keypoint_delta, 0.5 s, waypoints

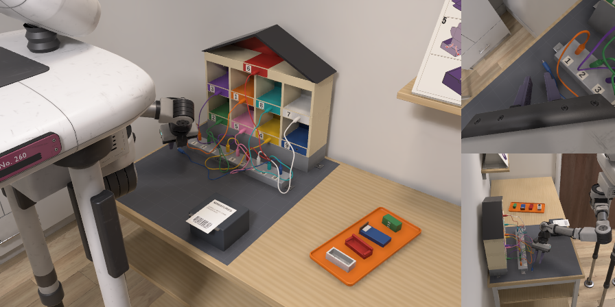R -193 805 1340, -20 81 55, 94 0 34, 26. Base. Camera 865, -1 53 85, 100 2 0

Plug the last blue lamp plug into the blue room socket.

R513547527494485518495485517 B500500500
